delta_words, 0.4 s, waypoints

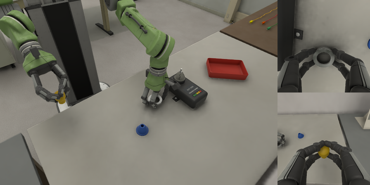R -250 412 384, 52 59 -61, -77 0 -64, 0, tips 20 -2 144, 18 7 146, -18 14 146, -18 -15 146. L 65 560 496, 0 100 0, -63 0 -78, 41, tips 19 29 145, 18 -29 146, -18 -31 146, -18 31 146. Base. Camera 1354, 0 72 69, 100 1 0

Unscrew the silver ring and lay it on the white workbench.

R right 1t499518489i500466478m500467482r500535480 L down 2 away 1 tipaway 0 open 15t499507501i500491501m500492501r500507501 B500499500
